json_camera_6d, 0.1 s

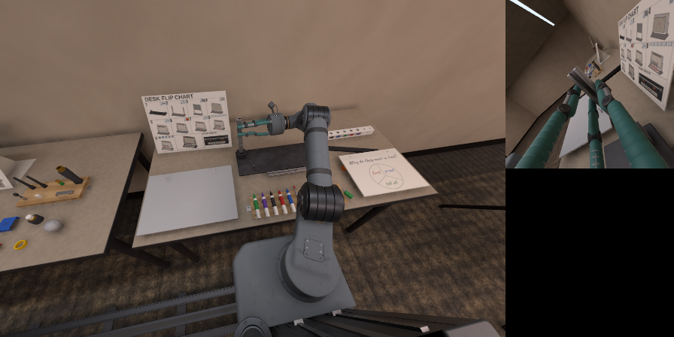R -57 -182 797, -98 16 -11, -20 -78 59, 33. Base. Camera 734, 0 -61 -79
{"arm": {"position": [-0.057, -0.182, 0.797], "rotation": [-0.004, -0.603, -0.798, -0.195, -0.782, 0.592], "gripper": 0.033}, "base": [0.000, 0.000, 0.000]}

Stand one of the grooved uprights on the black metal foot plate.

{"arm": {"position": [-0.057, -0.181, 0.798], "rotation": [-0.002, -0.602, -0.798, -0.196, -0.782, 0.591], "gripper": 0.000}, "base": [0.000, 0.000, 0.000]}
